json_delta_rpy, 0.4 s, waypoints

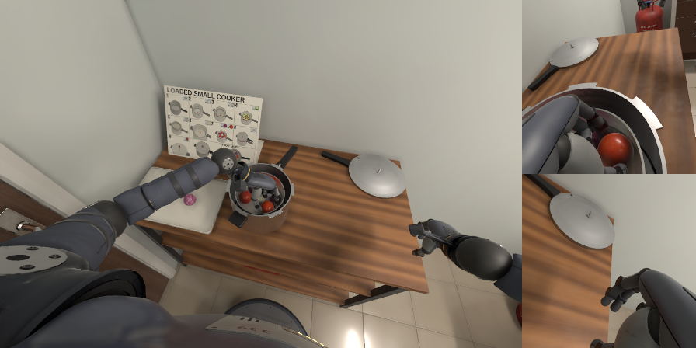R 438 -361 132, -1 0 -100, 96 -27 -1, 42, tips 14 18 124, 24 75 126, 7 76 125, -10 40 66, -21 39 59. L 453 88 110, -29 -20 -94, -57 82 0, 23, tips 15 -20 124, 15 -71 125, 6 -45 63, -10 -43 56, -22 -42 51. Base. Camera 122 20 727, 58 16 -80, 26 -96 0

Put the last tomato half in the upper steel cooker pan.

{"right": {"thumb": {"thumb_x": 0.1, "thumb_y": 0.0, "thumb_z": 0.0}, "index": {"index_x": 0.0, "index_y": 0.1, "index_z": 0.0}, "middle": {"middle_x": 0.0, "middle_y": -0.6, "middle_z": -0.1}, "ring": {"ring_x": -0.1, "ring_y": -0.1, "ring_z": 0.0}, "little": {"little_x": 0.3, "little_y": 0.0, "little_z": 0.1}}, "left": {"position": {"x": 0.4, "y": 0.0, "z": -17.3}, "rotation": {"roll": 0.1, "pitch": -0.2, "yaw": 0.1}, "grip": 0.09, "thumb": {"thumb_x": 0.0, "thumb_y": -3.0, "thumb_z": 0.0}, "index": {"index_x": 0.0, "index_y": 3.0, "index_z": 0.0}, "middle": {"middle_x": 0.0, "middle_y": 0.7, "middle_z": -0.4}, "ring": {"ring_x": -0.5, "ring_y": 0.4, "ring_z": 0.4}, "little": {"little_x": 0.7, "little_y": 0.9, "little_z": 0.8}}}
